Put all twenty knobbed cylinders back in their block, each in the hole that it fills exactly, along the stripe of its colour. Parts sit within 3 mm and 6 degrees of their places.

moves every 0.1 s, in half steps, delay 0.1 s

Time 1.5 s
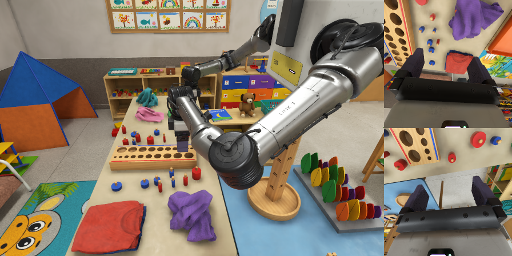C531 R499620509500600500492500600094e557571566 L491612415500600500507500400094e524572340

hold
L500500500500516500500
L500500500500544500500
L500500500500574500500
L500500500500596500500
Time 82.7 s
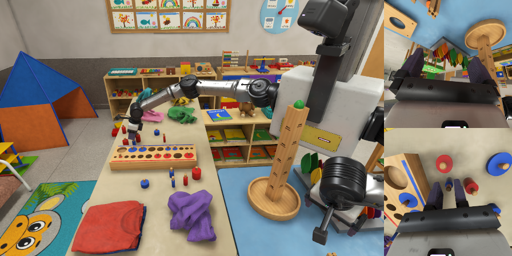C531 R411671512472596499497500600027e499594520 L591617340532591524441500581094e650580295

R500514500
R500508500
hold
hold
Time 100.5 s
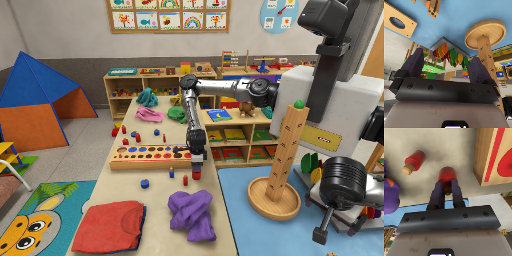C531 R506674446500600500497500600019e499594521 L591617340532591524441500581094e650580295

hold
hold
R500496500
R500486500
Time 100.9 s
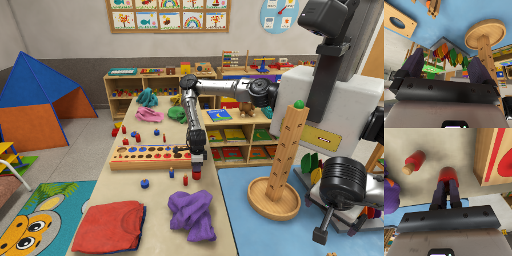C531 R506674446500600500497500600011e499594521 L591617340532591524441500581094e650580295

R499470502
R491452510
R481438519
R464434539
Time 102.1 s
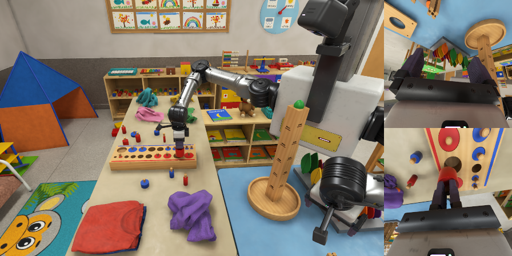C531 R484656469500600500497500600011e514579539 L591617340532591524441500581094e650580295

R494512506
hold
R501504498
hold
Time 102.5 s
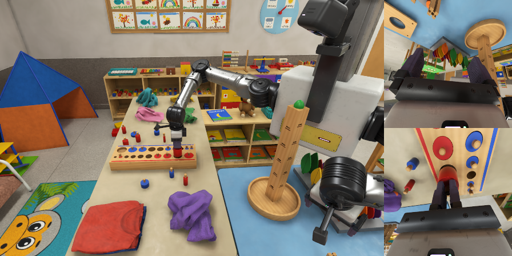C531 R481658472500600500497500600011e514578539 L591617340532591524441500581094e650580295

hold
hold
R500504500
R499508502
R499510502
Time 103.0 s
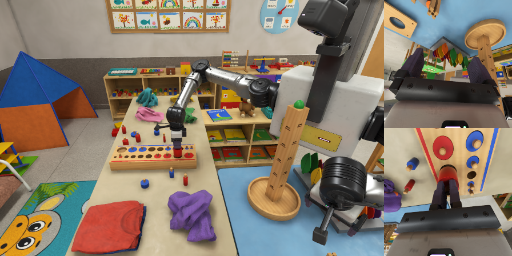C531 R481658472500600500497500600011e514578539 L591617340532591524441500581094e650580295

R500514500
R500522500
R500530500
R500530500
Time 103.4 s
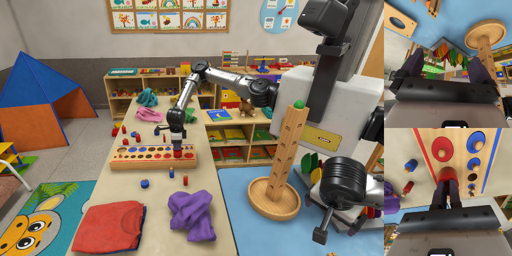C531 R481661472500600500497500600011e513579538 L591617340532591524441500581094e650580295

R500526500
R500524500
R500522500
R500522500
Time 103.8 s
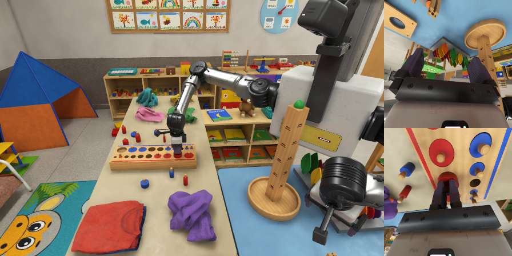C531 R481666472500600500497500600011e511580537 L591617340532591524441500581094e650580295

R500520500500500500510
R500512500500500500508
hold
hold
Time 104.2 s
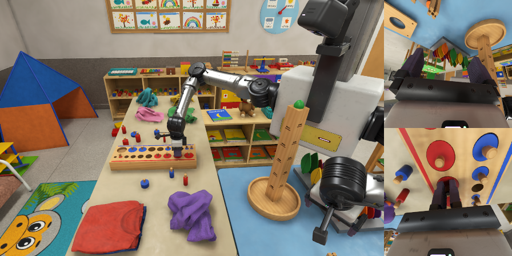C531 R481671472500600500497500600011e510582535 L591617340532591524441500581094e650580295

R500498500500500500507
R500488500
R499476497
R494470481
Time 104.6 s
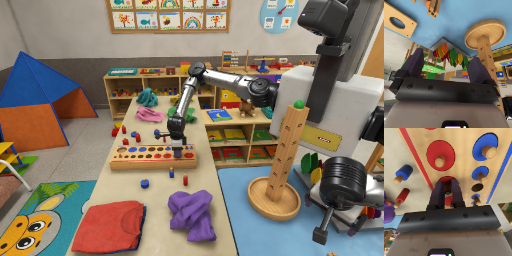C531 R481670472500600500497500600019e510581536 L591617340532591524441500581094e650580295

R488472458
R484482432
R479492417
R479500417
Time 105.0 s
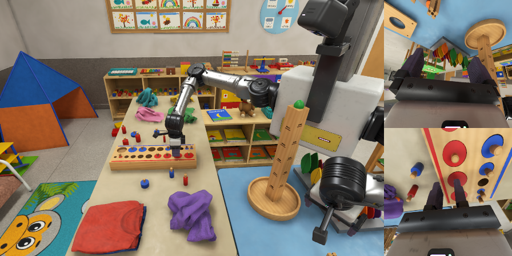C531 R479665465500600500497500600027e508583533 L591617340532591524441500581094e650580295

R483504429
R488510446
R491514461
R494514479
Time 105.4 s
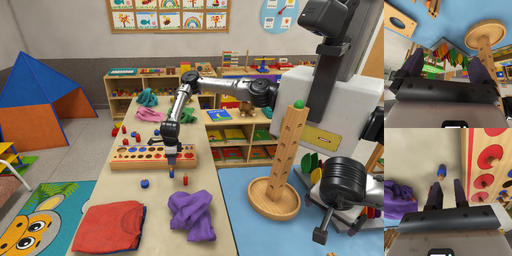C531 R476665450500600500497500600027e500590522 L591617340532591524441500581094e650580295

R497512491
R500508500
hold
hold
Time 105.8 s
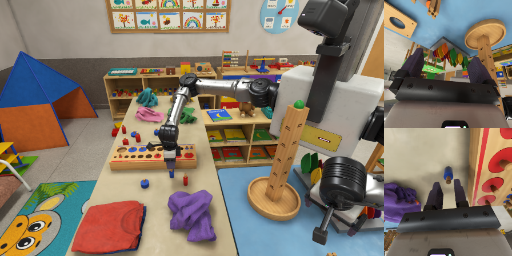C531 R475668447500600500497500600027e498592519 L591617340532591524441500581094e650580295

hold
hold
R500506500
R500512500
R499520502
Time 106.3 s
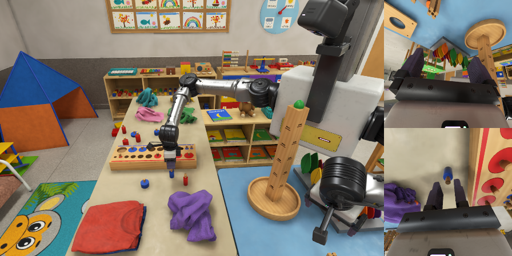C531 R475669447500600500497500600027e498592519 L591617340532591524441500581094e650580295

R499522502500500500493
R499524502
R500522500
R500520500
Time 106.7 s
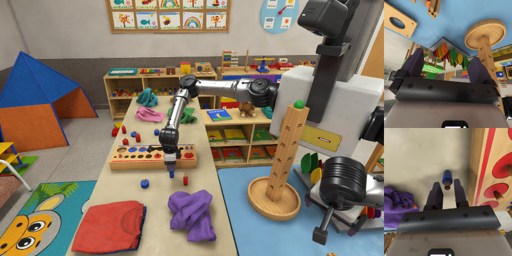C531 R475673447500600500497500600024e497593518 L591617340532591524441500581094e650580295

R500516500
hold
hold
hold
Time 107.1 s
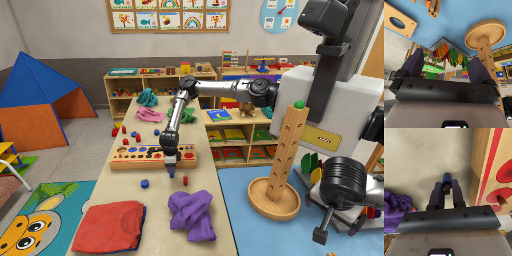C531 R475676447500600500497500600020e497594518 L591617340532591524441500581094e650580295

R500500500500500500481
hold
hold
hold
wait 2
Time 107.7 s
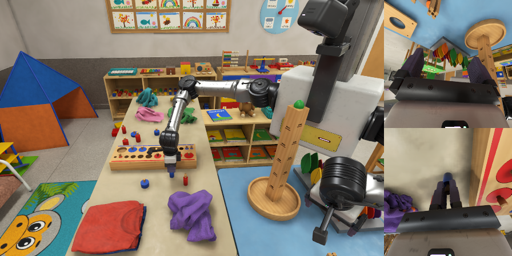C531 R475676447500600500497500600011e497594518 L591617340532591524441500581094e650580295

R500492500
R500480500
R501462504
R503444511
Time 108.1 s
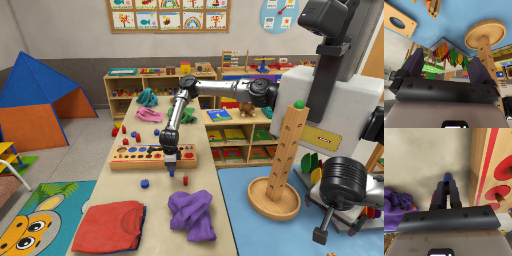C531 R475673447500600500497500600011e497594518 L591617340532591524441500581094e650580295

R507430530
R513426550
R518434573
R523450590
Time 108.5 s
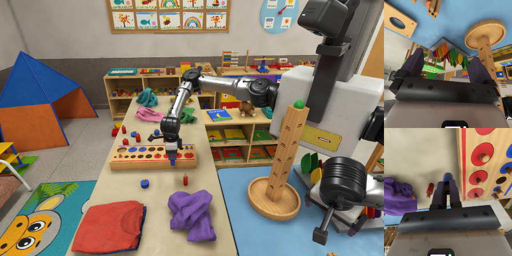C531 R477659455500600500497500600011e502587526 L591617340532591524441500581094e650580295

R527470599e569458573
R527488599
R525502592
R523512585
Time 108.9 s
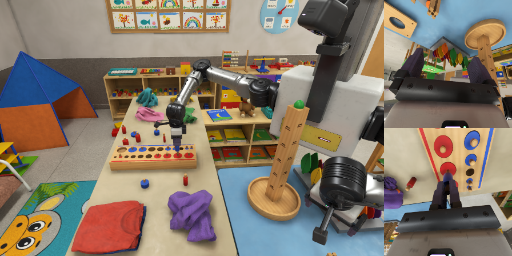C531 R482654474500600500497500600011e516578540 L591617340532591524441500581094e650580295

R518518567
R512524546
R507524525
R501520511
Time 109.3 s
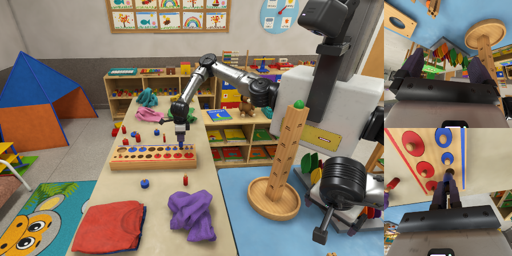C531 R485658487500600500497500600011e525573547 L591617340532591524441500581094e650580295

R499512502
hold
hold
R500500500
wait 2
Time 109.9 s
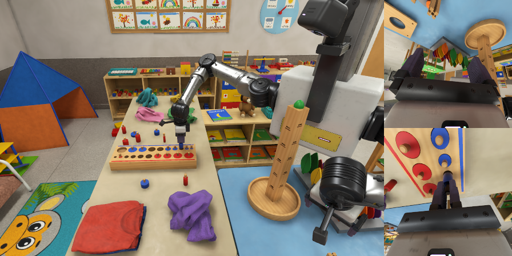C531 R485660488500600500497500600011e524573546 L591617340532591524441500581094e650580295

R500504500
R503508499
R503512499
R500516500
R500522500
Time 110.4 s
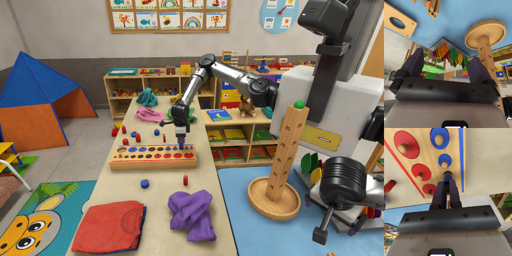C531 R486661488500600500497500600011e524573546 L591617340532591524441500581094e650580295

R500528500
R500530500
R500528500
R500522500
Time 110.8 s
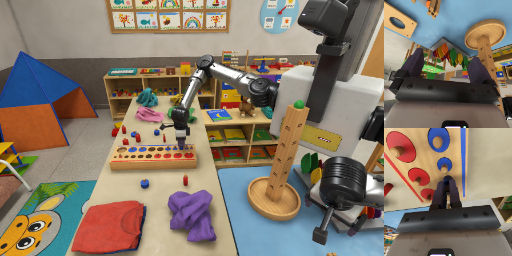C531 R486667488500600500497500600011e521574545 L591617340532591524441500581094e650580295

R500520500500500500510
R500512500500500500508
hold
R500500500
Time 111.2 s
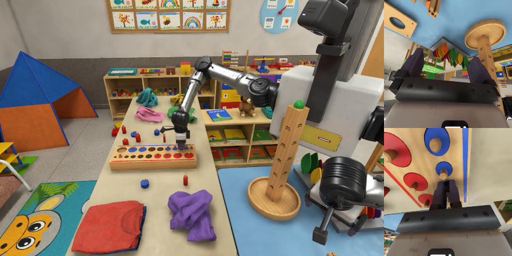C531 R486671488500600500497500600011e520575543 L591617340532591524441500581094e650580295

hold
hold
R500498500500500500507
R500486500
R500472500e515496511
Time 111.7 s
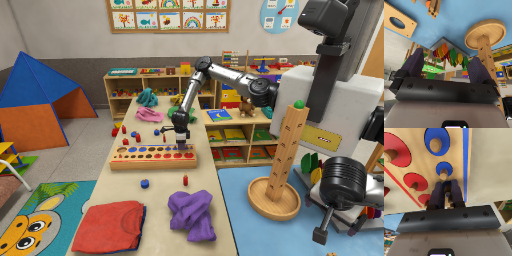C531 R486671488500600500497500600019e520575543 L591617340532591524441500581094e650580295

R500454494e519496513
R501446484e517498512
R507456454e492506493
R510476423e462518473
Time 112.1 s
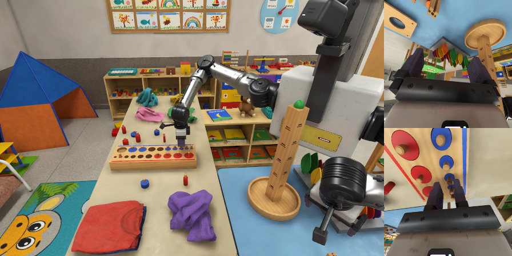C531 R486663486500600500497500600026e523574546 L591617340532591524441500581094e650580295

R511492401e444534459
R511498394e437538448
R513500395
R514500397
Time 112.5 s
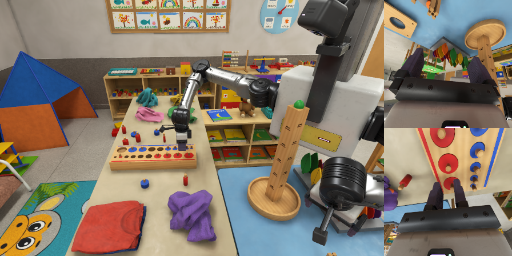C531 R488659468500600500497500600026e513580538 L591617340533591524441500581094e650580295

R514504399
R513508403
R511512413
R510514425
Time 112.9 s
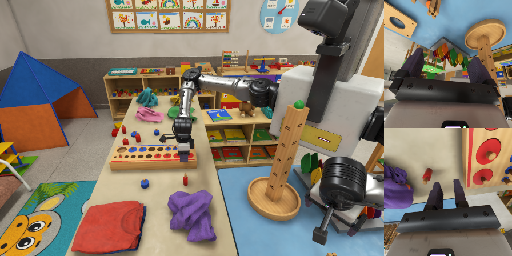C531 R491660450500600500497500600026e501588524 L591617340532591524441500581094e650580295

R508518444
R504518461
R502518480
R501514492
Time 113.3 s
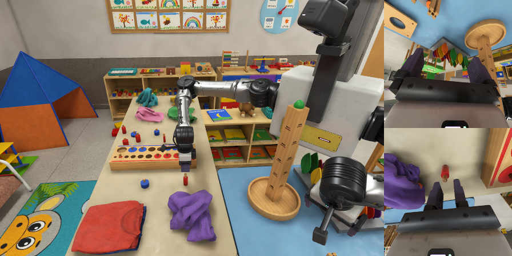C531 R493663435500600500497500600026e495594513 L591617340532591524441500581094e650580295

hold
R500502500
hold
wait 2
R500506500
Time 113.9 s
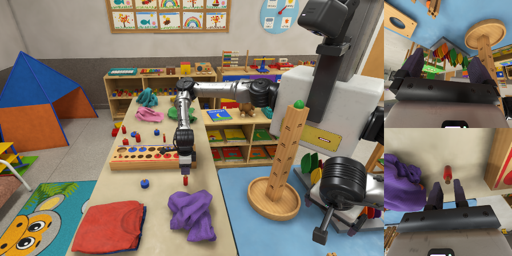C531 R493665434500600500497500600026e494595512 L591617340532591524441500581094e650580295

R500514500
R500520500
R500522500500500500493
R500524500
